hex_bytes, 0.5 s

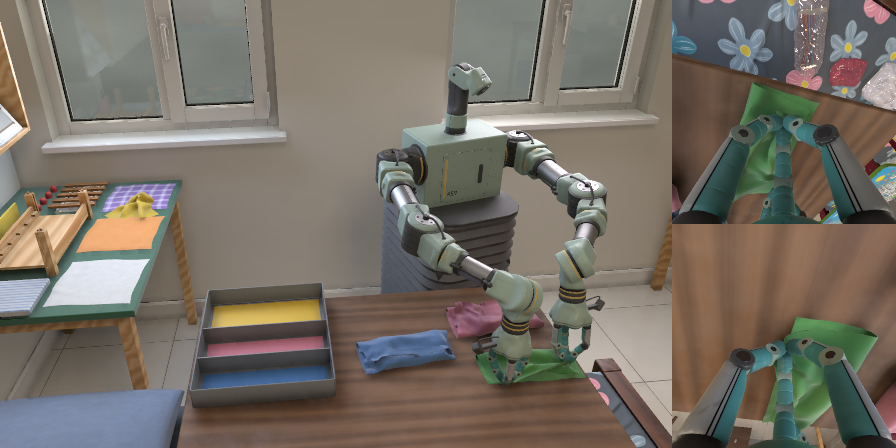R 383 949 1010, 0 100 0, 20 0 98, 1, tips 0 -5 147, 9 6 146, -9 6 147. L 548 938 1074, 3 98 -20, 79 -14 -59, 0, tips 0 7 148, 7 -6 149, -7 -5 149. Base. Camera 973, -1 47 88, 100 2 0

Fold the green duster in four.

86E87D6D8800800800CB78008008008008008008008008007F381670F800800800EE4800800800800800800800800800800800800
